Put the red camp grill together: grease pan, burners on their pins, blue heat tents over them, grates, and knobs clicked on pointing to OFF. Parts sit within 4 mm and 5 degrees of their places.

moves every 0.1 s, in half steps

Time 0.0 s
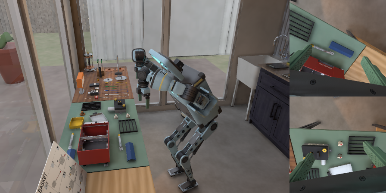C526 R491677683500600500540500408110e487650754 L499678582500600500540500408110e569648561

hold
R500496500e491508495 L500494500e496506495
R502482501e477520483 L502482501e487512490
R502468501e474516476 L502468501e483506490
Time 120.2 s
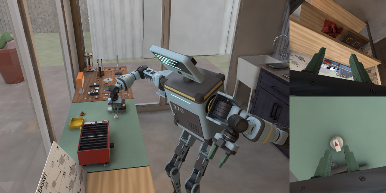C526 R437746669500600501400500497028e498668711 L583689456455586477545500411055e678672482

R505538498500480500500
R503540499500486500500
R500534500500492500500
R502524501
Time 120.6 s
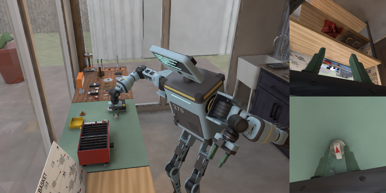C526 R438754669500600501401500488028e496667709 L583689456455586477545500411055e678672482

R500512500
R500504500
hold
hold
R500500500500500500472
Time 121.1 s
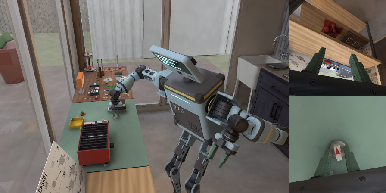C526 R438755669500600500401500488028e495667709 L583689456455586477545500411055e678672482

hold
hold
hold
hold
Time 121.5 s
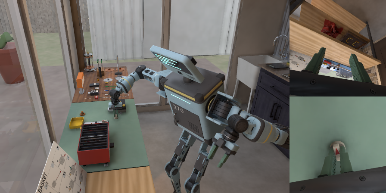C526 R438755669500600500401500488011e495667709 L583689456455586477545500411055e678672482

R500492500
R500480500e509504505
R500460500e516504511
R500438500e521504512
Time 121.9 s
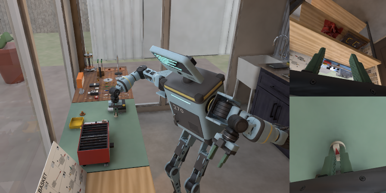C526 R438750669500600500401500488011e497668710 L583689456455586477545500411055e678672482

R493420492500506500500e514502508
R488414480500514500500
R478420462500526500500
R468438446500538500500
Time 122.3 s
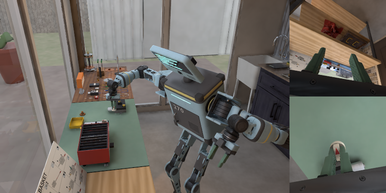C526 R435731663499600500400499503011e497667710 L584689457455586477545500411055e678672482

R460456432500546500500
R456466423500552500500
R453468419500556500500
R453468419500556500500
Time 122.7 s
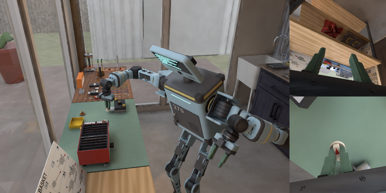C526 R425722646500600501409500542011e483664700 L583689456455586477545500411055e678672482

R453470419500556500500
R453474419500556500500
R453478419500556500500e448480430
R453484421499556502500
